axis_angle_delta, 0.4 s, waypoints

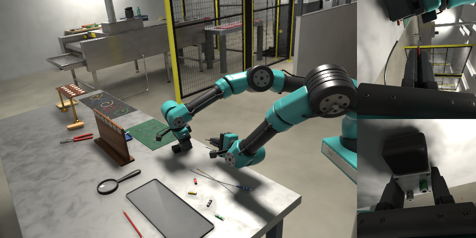R 789 -277 22, -24 -8 -97, 29 -96 0, 44. L 672 -166 84, 53 -84 -11, -19 -25 95, 4. Camera 855 826 673, -4 -91 -42, -99 9 -11

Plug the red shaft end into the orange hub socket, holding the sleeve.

right position: -0.2 0.9 2.4; rotation: 0.00 0.00 -1.00 7.2; gripper: 3.4
left position: 2.1 -1.0 -0.4; rotation: -0.11 0.39 -0.91 1.1; gripper: 0.0
